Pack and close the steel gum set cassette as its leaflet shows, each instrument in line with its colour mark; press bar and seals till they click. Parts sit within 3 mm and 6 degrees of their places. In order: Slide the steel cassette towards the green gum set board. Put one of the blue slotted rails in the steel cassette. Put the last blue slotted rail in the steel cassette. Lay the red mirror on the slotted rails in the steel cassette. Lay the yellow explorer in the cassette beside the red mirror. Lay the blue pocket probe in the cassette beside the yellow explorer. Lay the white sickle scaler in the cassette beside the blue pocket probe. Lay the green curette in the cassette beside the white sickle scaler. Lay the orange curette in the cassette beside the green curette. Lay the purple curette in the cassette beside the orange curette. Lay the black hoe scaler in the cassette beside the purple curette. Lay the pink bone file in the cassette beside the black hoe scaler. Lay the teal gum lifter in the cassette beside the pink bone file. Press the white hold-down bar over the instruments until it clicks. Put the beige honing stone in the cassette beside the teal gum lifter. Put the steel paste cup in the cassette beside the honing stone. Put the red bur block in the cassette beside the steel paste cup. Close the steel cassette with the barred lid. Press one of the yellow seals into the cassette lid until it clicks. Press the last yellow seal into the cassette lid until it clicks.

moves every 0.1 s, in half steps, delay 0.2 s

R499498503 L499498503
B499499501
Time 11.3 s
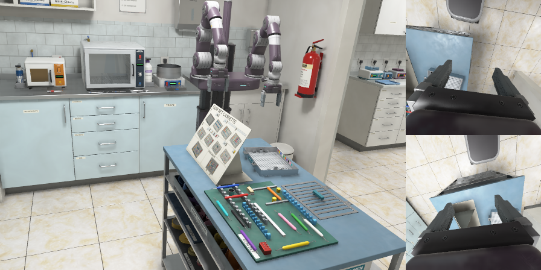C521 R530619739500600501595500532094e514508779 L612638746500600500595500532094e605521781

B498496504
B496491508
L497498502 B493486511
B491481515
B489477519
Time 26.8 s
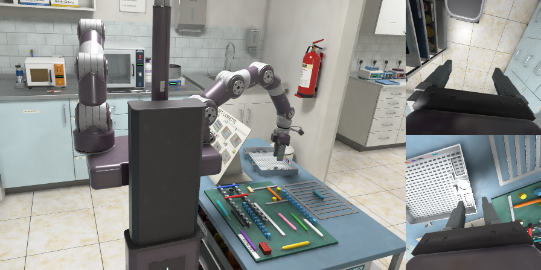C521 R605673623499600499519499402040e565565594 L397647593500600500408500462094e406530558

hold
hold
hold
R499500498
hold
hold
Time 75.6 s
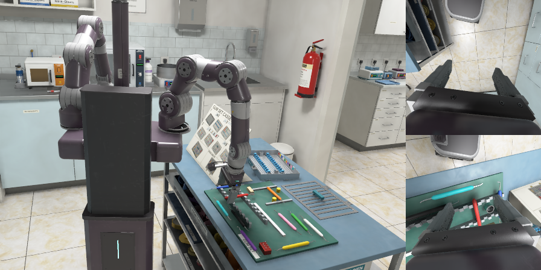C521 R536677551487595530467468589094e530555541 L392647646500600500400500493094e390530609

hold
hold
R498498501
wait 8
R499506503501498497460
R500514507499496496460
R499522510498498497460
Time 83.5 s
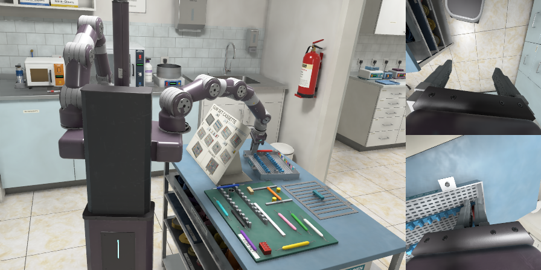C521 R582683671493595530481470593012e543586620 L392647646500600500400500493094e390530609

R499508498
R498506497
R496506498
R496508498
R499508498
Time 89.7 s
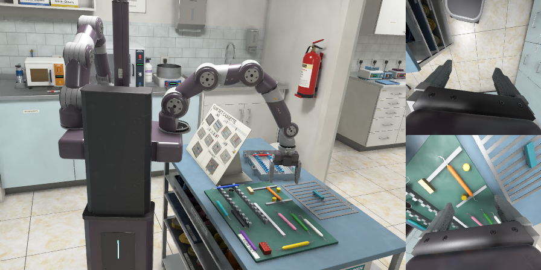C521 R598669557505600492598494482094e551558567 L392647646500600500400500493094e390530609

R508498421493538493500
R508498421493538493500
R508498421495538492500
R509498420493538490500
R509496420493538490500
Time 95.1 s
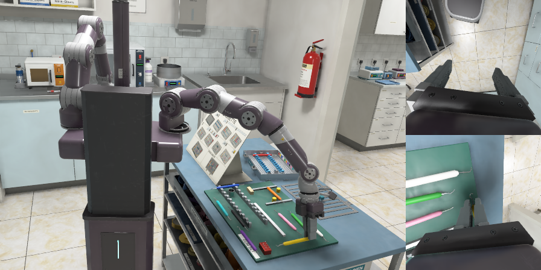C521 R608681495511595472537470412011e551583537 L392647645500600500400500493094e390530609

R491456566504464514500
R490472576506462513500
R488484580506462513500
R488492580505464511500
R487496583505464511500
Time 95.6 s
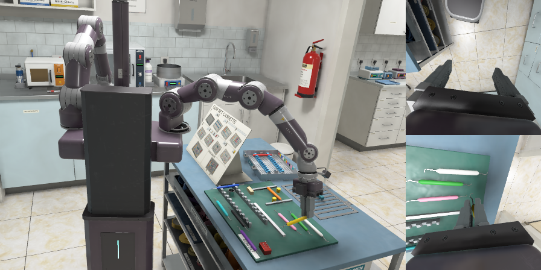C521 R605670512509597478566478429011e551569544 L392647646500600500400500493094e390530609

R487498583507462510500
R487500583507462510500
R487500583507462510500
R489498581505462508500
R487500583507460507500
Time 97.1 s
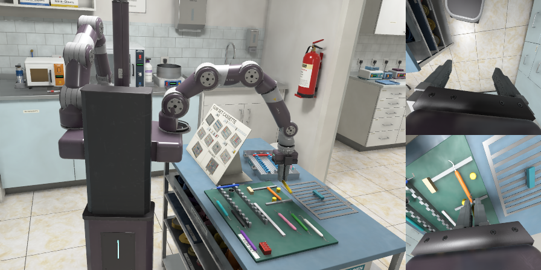C521 R597670573503600498598498519011e550559575 L392647646500600500400500493094e390530609

R486500581508460502500
R489498581508462502500
R489498581509462499500
R488498580509462499500
R486498581509462499500
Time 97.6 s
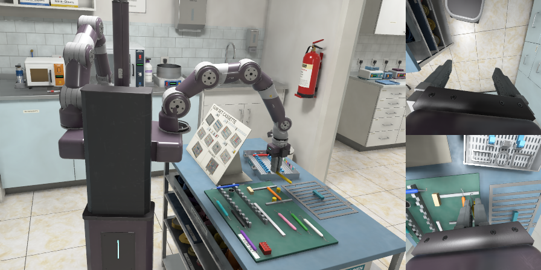C521 R594670595501600505586497551011e549559585 L392647646500600500400500493094e390530609

R486498581509460499500
R489498581509460499500
R489498581511462498500
R486498581509462496500
R486498581509462496500
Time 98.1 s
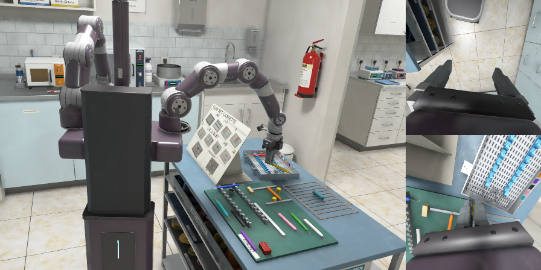C521 R591670616499599512563492577011e547561595 L392647646500600500400500493094e390530609

R488496580509462496500
R488498580511462495500
R488498580511462495500
R488500580510462493500
R488504580510462493500
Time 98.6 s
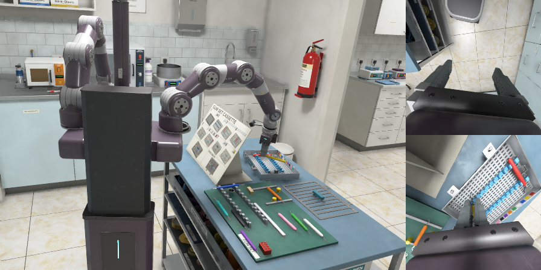C521 R587670639496598519530483594011e545565605 L392647646500600500400500493094e390530609

R487510578512462492500
R488516577512462492500
R488524573512462492500
R491534559512468492500
R493538543509474492500
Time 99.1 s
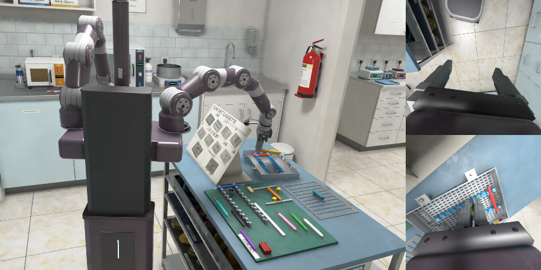C521 R584673658494597525498475597011e543575614 L392647646500600500400500493094e390530609

R495536525506484494500
R496530512
R499516503
R499504498
hold
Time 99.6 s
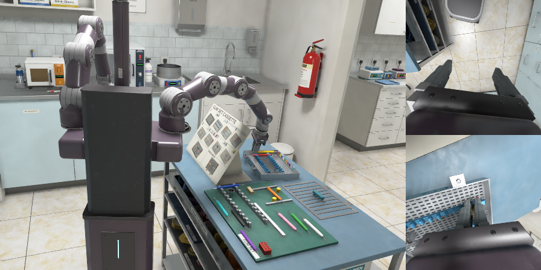C521 R583683667494595529482470594011e543584617 L392647646500600500400500493094e390530609

hold
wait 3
R498496497
hold
hold
R498498497
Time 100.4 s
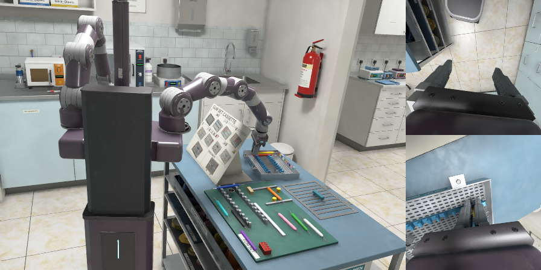C521 R583683666494595529482470594011e543584617 L392647646500600500400500493094e390530609

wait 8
R499500498500498500500
R498504497
R498506497500498500500
R499506498502498499500
R497506499
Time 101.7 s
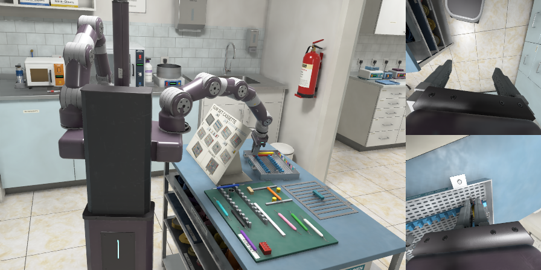C521 R583684666493595529481470594011e544585617 L392647646500600500400500493094e390530609

R496508498
R498508497
R498508497
R499506498
R499506498
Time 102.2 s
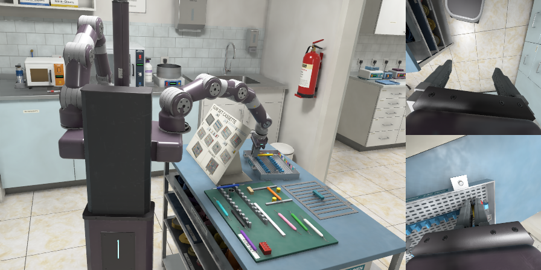C521 R583687666493595530480470593011e544588617 L392647646500600500400500493094e390530609

R498506497
R498506497
hold
hold
hold
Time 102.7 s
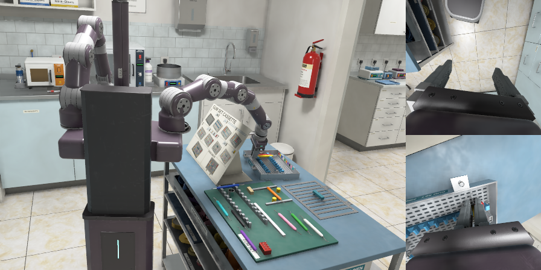C521 R583689666493595530480470593011e544589617 L392647646500600499400500493094e390530609

R498496497500500500515
R498496497500500500505
hold
hold
hold
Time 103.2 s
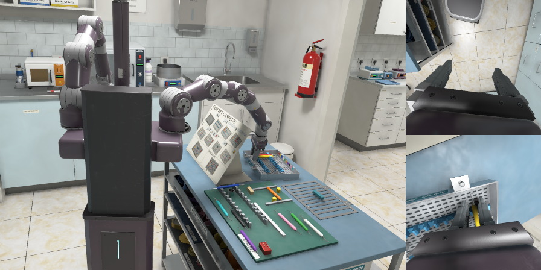C521 R583689666493595530480470593016e544589617 L392647646500600500400500493094e390530609

hold
R499490496
R499474491
R502454482
R505436471500498500500
R509430451
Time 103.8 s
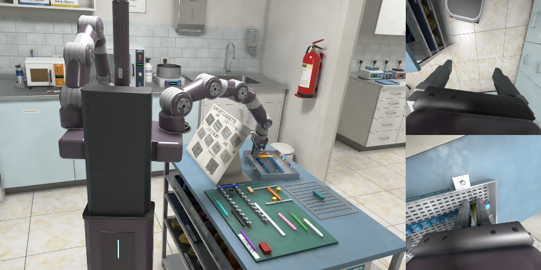C521 R584684664494595530480469593016e544584616 L392647646500600499400500493094e390530609

R517434427498496501500
R523450408498496501524
R527468396500496500500
R528482390500496500500
R530492389498496501500
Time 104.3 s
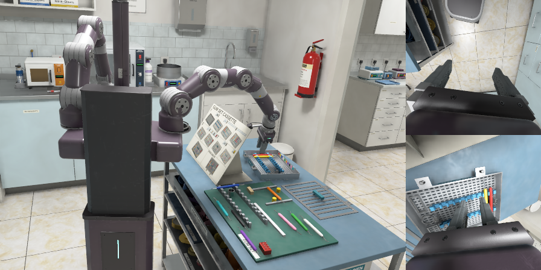C521 R590669642493595530477469592040e547569604 L392647646500600499400500493094e390530609

R528496390498496501500
R527498389498496501500e525496440 Le499500498
R519498387498496501500
R508500385498496501500
R487498389499494498500
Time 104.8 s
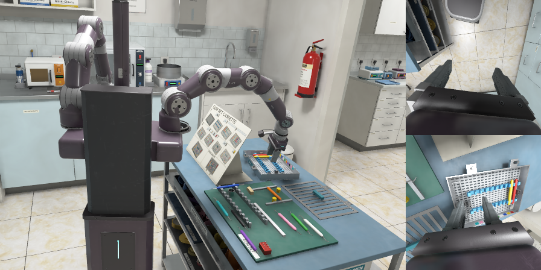C521 R597669614491595530474469592040e552567588 L392647646500600499400500493094e390530609

R462498395
R436498410498496501500
R417498428498496501500
R405498443498496501500
R396500451498496501500
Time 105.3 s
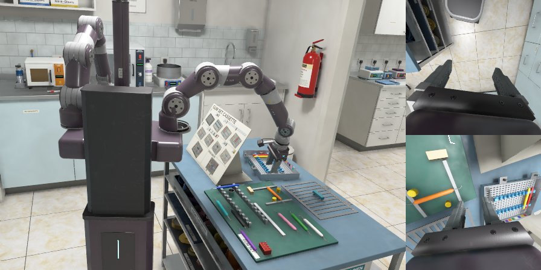C521 R583669591491595530471469590040e549559574 L392647646500600500400500493094e390530609

R392500456498494501500
R392498459
R391498462499496503500
R391500462499496503500
R400508465499494503500
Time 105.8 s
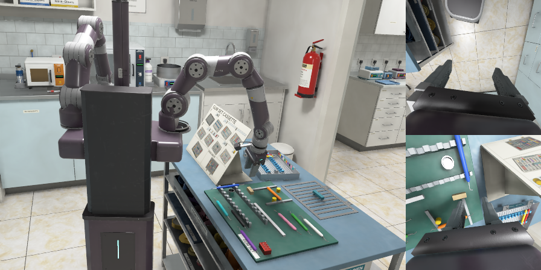C521 R558669580490595529468469589040e538549566 L392647646500600500400500493094e390530609

R414518471
R436528480
R463532488498498501500
R485524495
R494510499
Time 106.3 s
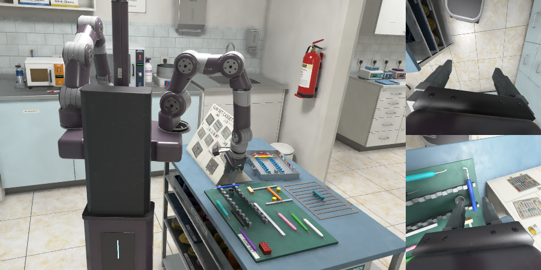C521 R539675574488595529465469588040e532551560 L392647646500600500400500493094e390530609

hold
hold
hold
hold
hold
R500500500
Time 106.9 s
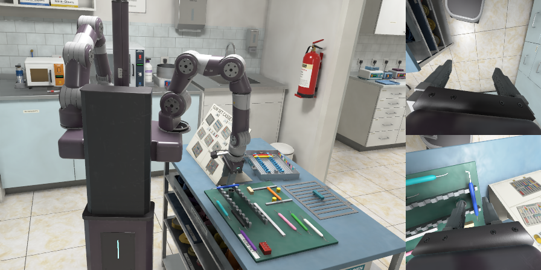C521 R539675574488595528465469588040e533552560 L392647646500600500400500493094e390530609

hold
hold
R497498499
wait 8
R498508501500500500478
R499518506
R498526508
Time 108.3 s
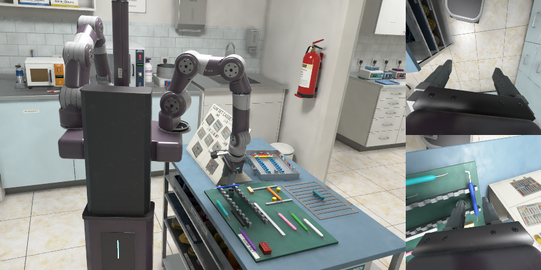C521 R539676574488595528465469589020e533553560 L392647646500600500400500493094e390530609

R498530508
R497530509
R496526508
R496520505
R496512505
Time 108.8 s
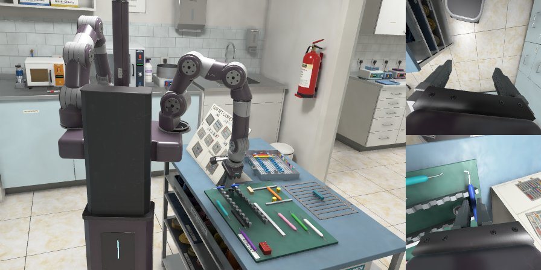C521 R538685577487595528465469588018e535561562 L392647646500600500400500493094e390530609

R497504502
hold
hold
hold
R499500498502500499482
hold
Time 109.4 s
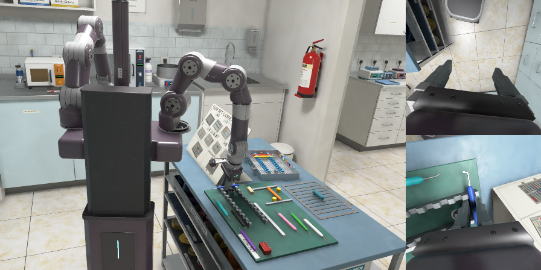C521 R538686577488595528465469588018e535562562 L392647646500600500400500493094e390530609

hold
R498498501
hold
hold
hold
hold
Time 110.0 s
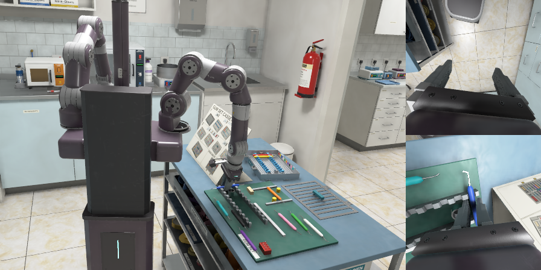C521 R538686577488595529465469588012e535563562 L392647646500600500400500493094e390530609

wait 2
R499482498
R500462500
R506440501500502500500
R519428504
R552438509500502500500
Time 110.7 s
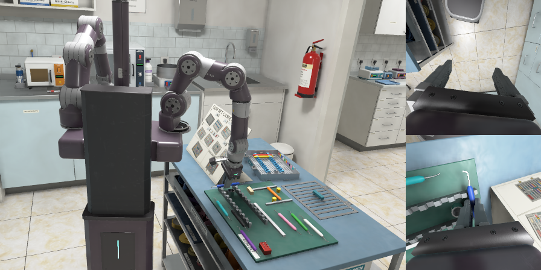C521 R539681577489595529465469589012e533556562 L392647646500600500400500493094e390530609

R583458517500504500500
R602478524501504502500
R608492530500504500500
R609498534502504499500
R608498537501506497500
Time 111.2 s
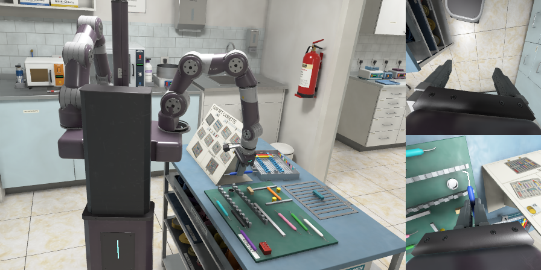C521 R560670582489595528469470590012e540551567 L392647646500600500400500493094e390530609

R605496539501506497500
R602496543
R597498553501504497500
R589498566501506497500
R571498583
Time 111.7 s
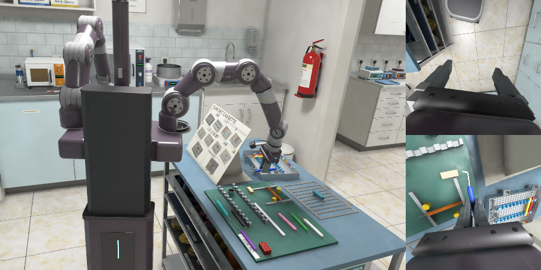C521 R586669592489595528472470591012e550561575 L392647646500600500400500493094e390530609

R551498596503504498500
R530498607503506498500
R513496611
R498496614501504497500
R490498612502504499500
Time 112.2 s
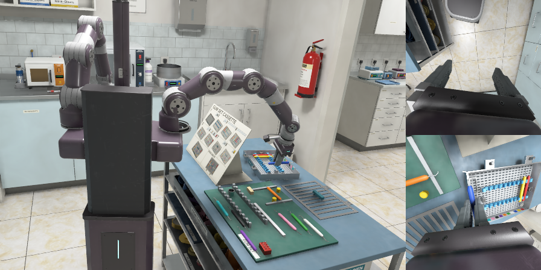C521 R600670616491595529476470592012e554570590 L392647646500600500400500493094e390530609

R485500613502504499500
R485504613502504499500
R485512613503506498500
R485524605
R488538587502504499500
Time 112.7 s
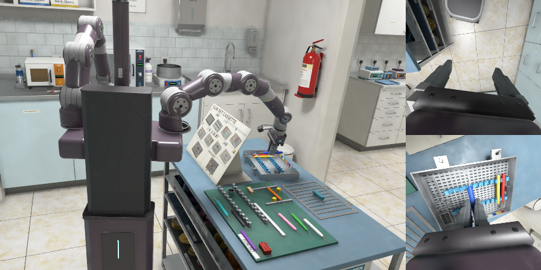C521 R597671649493596528480471593012e550577606 L392647646500600500400500493094e390530609

R490548564
R494544538504502499500
R495534515
R497518502
hold
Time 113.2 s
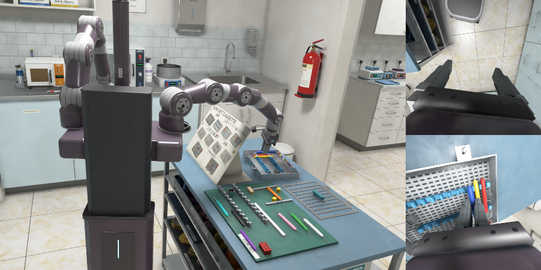C521 R595682664493595529482470594012e548593614 L392647646500600500400500493094e390530609

hold
hold
hold
hold
hold
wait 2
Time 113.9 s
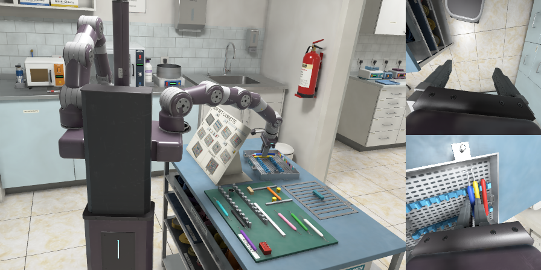C521 R595683664494595530482469593012e548594614 L392647646500600500400500493094e390530609

R498496497
hold
hold
hold
R499496498
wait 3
R496498498
R496504498
R497508499498498501500
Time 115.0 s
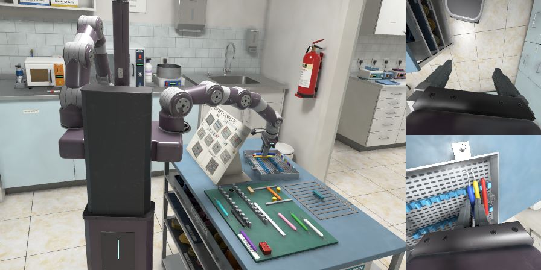C521 R595683664494595530482469593012e548594614 L392647646500600500400500493094e390530609

R499508498
R499506498
R499508498
R498508497
R498508497
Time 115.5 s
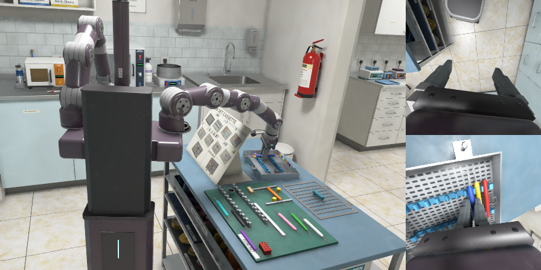C521 R595686664493595529481470594012e548598614 L392647646500600500400500493094e390530609

R496508498
R497508499
R499504498
hold
R498498497
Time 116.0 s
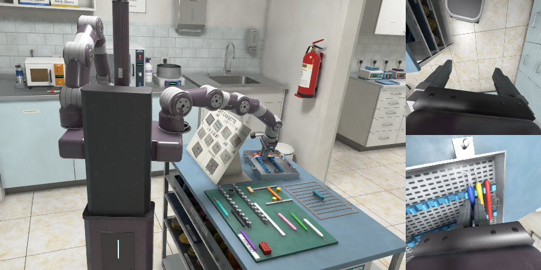C521 R595689664493595529481470594012e548602614 L392647646500600500400500493094e390530609

hold
hold
R496496498500500500515
R496496498500500500504
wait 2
R499490496
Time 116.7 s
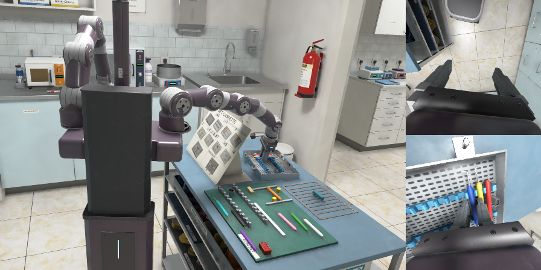C521 R595689664493595529481470594016e548601614 L392647646500600500400500493094e390530609

R501474490
R501454480500504500500
R504432469500508500500
R505426449497516499500
R509432422494524502500
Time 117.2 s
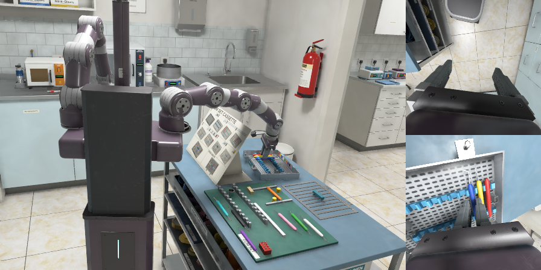C521 R596681660494595529484470594016e549590612 L392647646500600499400500493094e390530609

R511450400494528502525
R513468389494530502500
R512484384494532502500
R511492382494532502500
R509496382496530501500
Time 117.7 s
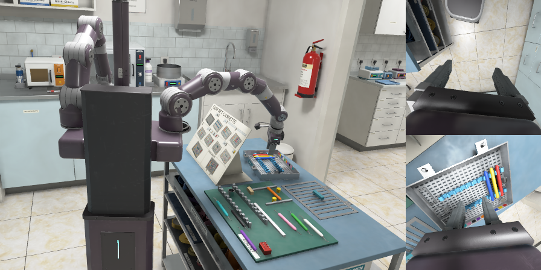C521 R600669636501597526509474596041e550569600 L392647646500600499400500493094e390530609

R510498381496530501500
R510498381496532501500
R511498382497532499500
R511498382497532499500
R511498382497532499500
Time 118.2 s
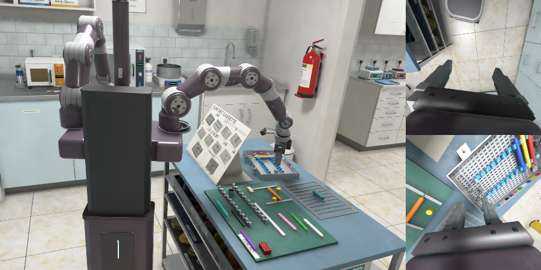C521 R603669605508597523535476590041e551563584 L392647646500600500400500493094e390530609

R510498381497532499500
R510498381499532498500
R511498382499532498500
R511498382499532498500
R511498382499530496500
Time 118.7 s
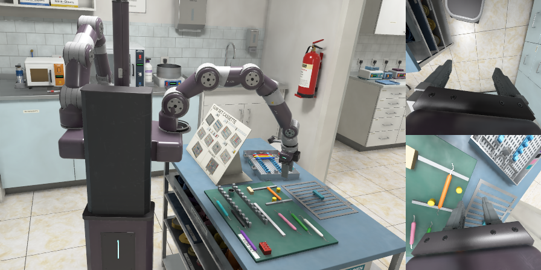C521 R606669575514597519559476577041e551562567 L392647646500600500400500493094e390530609

R510498384499530496500
R510500381501532497500
R510500381501532497500
R511504382502532496500
R511510385502532496500
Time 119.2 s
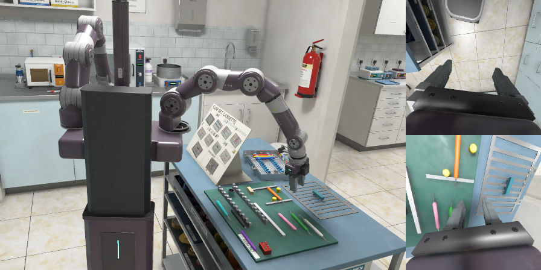C521 R610669548521597516576474559041e550565550 L392647646500600500400500493094e390530609

R509518394502530496500
R508530411501526494500
R504536437501518494500
R501534466501510497500
R500524486
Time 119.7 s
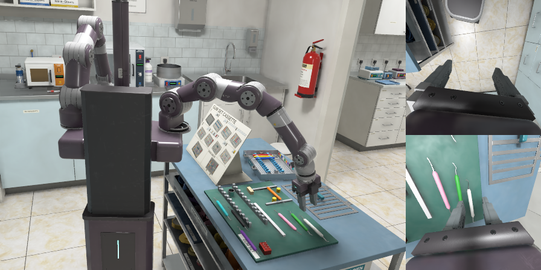C521 R613675520528595512588470536041e549576537 L392647645500600500400500493094e390530609

hold
hold
hold
hold
R498500501
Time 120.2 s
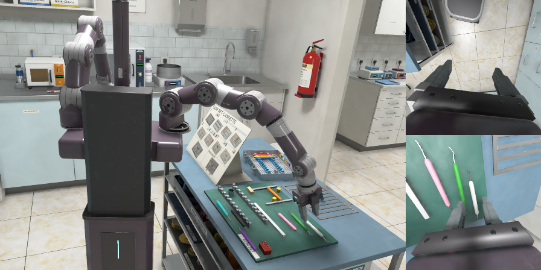C521 R613679518529595512589469535041e550579536 L392647646500600500400500493094e390530609

R499500503
hold
R498498504
hold
R498498501
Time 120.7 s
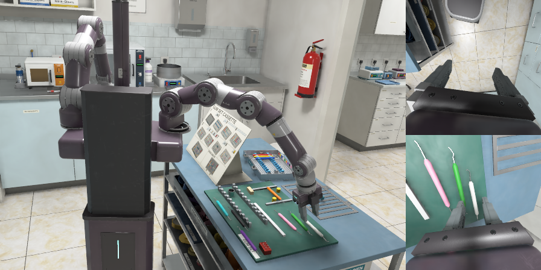C521 R613679518528595512589469535041e550579536 L392647646500600500400500493094e390530609

hold
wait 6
R500506500500500500477
R504516499
R508526502
R509530503
